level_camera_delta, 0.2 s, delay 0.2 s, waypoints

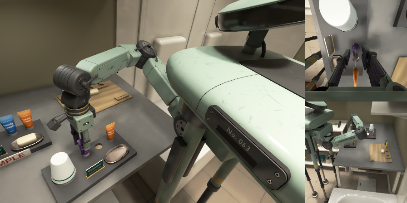R -174 482 382, 1 100 0, -71 0 70, 33. Base. Camera 1408, 8 58 81, 99 -14 0

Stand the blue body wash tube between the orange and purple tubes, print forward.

R500481500 B500500500
